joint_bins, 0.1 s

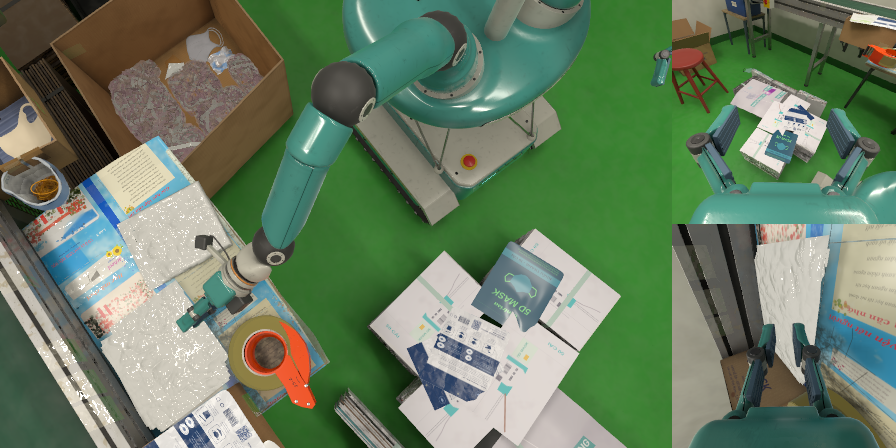R joints 72 27 91 46 -24 -131, 196 -866 709, 0 -87 -50, 0 50 -87, 20. L joints -13 -6 142 107 28 39, 416 28 898, 59 -75 -29, -78 -62 3, 96. Torso joints 281. Camera 406 -679 1809, -17 12 -98, 60 80 -1

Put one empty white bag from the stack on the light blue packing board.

127 126 137 120 122 137 53 128 128 128 128 128 128 255 128
